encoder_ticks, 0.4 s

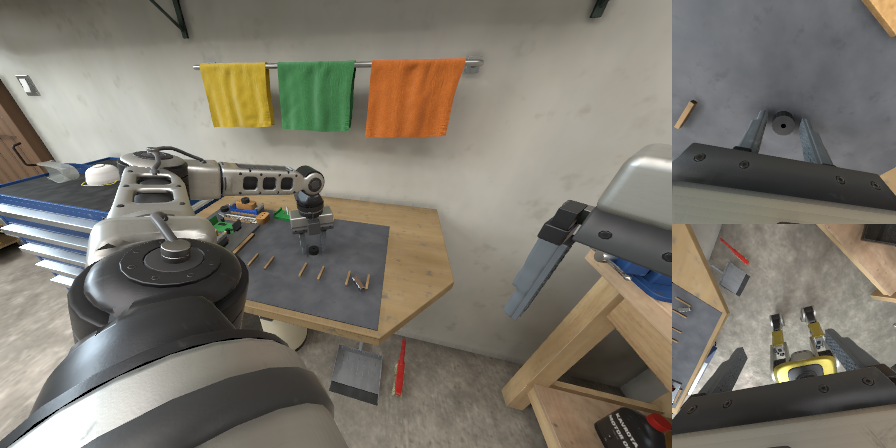R joints 120 10 -78 103 -57 98 -81, 278 29 281, 0 0 -100, 0 -100 0, 110. L joints 70 95 -84 96 91 -76 71, 324 538 19, 1 0 -100, 94 -33 1, 44. Torso joints 415. Base. Head 56 32. Camera 90 74 429, 47 70 -54, 83 -56 0
3411,2161,1156,3224,1397,3163,1125,110,2850,3134,1096,3139,3078,1179,2857,44,415,0,0,2048,2685,2417

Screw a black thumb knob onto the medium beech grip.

3411,2161,1156,3224,1397,3163,1125,110,2849,3133,1095,3139,3078,1180,2858,23,415,0,0,2048,2685,2417
